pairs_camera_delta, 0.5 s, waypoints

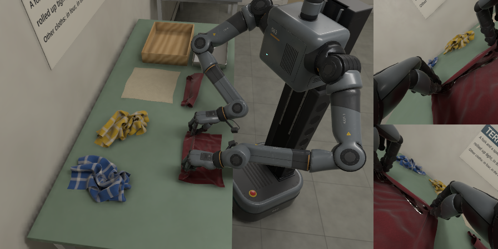R 33 34 1220, -45 61 65, -89 -31 -33, 0, tips 16 39 125, 24 52 125, 6 51 125, -14 43 56. L 7 166 1099, -44 55 70, 88 42 23, 0, tips 15 -38 124, 24 -50 125, 6 -49 125, -14 -42 56. Base. Camera 963, 1 -68 -73

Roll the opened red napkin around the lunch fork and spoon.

R: position x=+11 y=+4 z=+4 rotation rx=+0.0 ry=+0.3 rz=-0.2 grip=+1 thumb thumb_x=+4 thumb_y=+25 thumb_z=-10 index index_x=-1 index_y=-14 index_z=-5 middle middle_x=+0 middle_y=-10 middle_z=-5 ring ring_x=+0 ring_y=+0 ring_z=+0 | L: position x=+10 y=+3 z=+1 rotation rx=+0.1 ry=+0.3 rz=-0.3 thumb thumb_x=+4 thumb_y=-24 thumb_z=-9 index index_x=-1 index_y=+14 index_z=-6 middle middle_x=+0 middle_y=+11 middle_z=-6 ring ring_x=+0 ring_y=+0 ring_z=+0 | base forward=+0 left=+0 turn_left=+0.1
